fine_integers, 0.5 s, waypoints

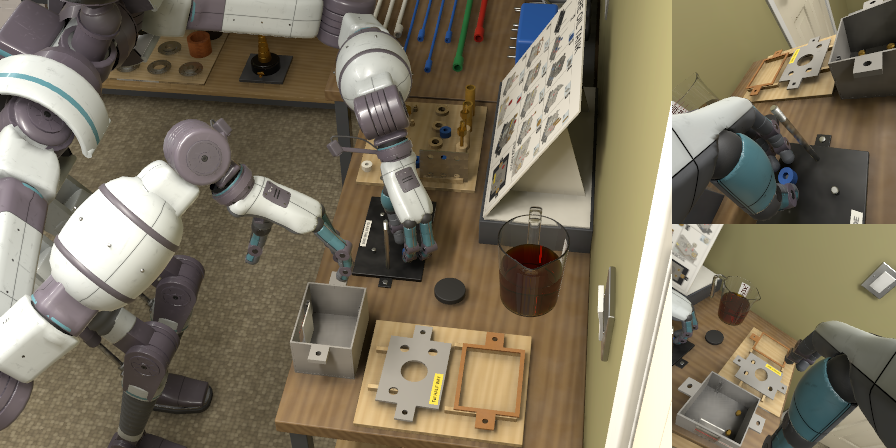R 581 -380 1118, 0 0 -100, 100 0 0, 119, tips 21 -14 152, 30 130 154, 6 130 155. L 700 -103 888, -1 0 -100, -64 77 1, 26, tips 21 -35 152, 34 -82 154, 8 -81 154. Base. Camera 934 -1412 2238, -19 69 -70, 98 20 -7
58065,-37958,111760,22214,22214,-4,11900,2127,-1359,15190,2995,12958,15361,573,13025,15452,70037,-10318,88799,10701,-29405,-144,2616,2148,-3494,15224,3368,-8151,15447,813,-8147,15364,0,0,0

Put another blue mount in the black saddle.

58069,-37976,111796,22213,22212,2,11900,2124,-1353,15192,2996,12954,15362,572,13023,15453,70005,-9309,100517,11023,-29323,-106,2788,2147,-3430,15324,3371,-8145,15417,913,-8234,15462,1,10,-1
